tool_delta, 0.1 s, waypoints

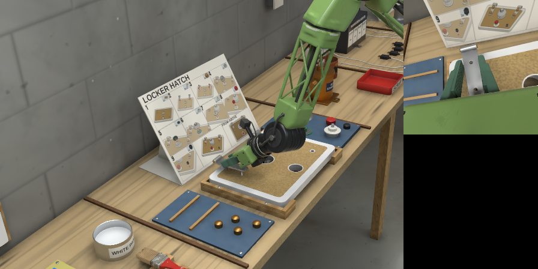R 16 905 1454, -66 59 47, 58 0 82, 31. Base. Camera 979, -3 48 87, 100 7 0

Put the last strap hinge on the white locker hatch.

R496500504500500500469 B500500500
